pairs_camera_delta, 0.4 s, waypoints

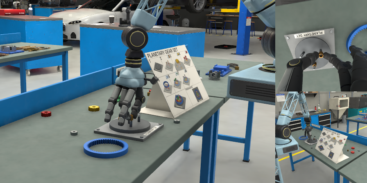R -24 81 1497, -5 98 21, -58 14 -80, 10, tips 0 -18 176, 30 97 176, 0 15 178, -30 97 176. Camera 1351, 3 -97 -22

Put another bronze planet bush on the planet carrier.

position x=-1 y=+20 z=+5 rotation rx=+0.0 ry=+0.0 rz=+0.1 grip=-10 thumb thumb_x=+0 thumb_y=+8 thumb_z=-3 index index_x=+0 index_y=+0 index_z=+0 middle middle_x=+0 middle_y=-14 middle_z=-6 ring ring_x=+0 ring_y=+0 ring_z=+0
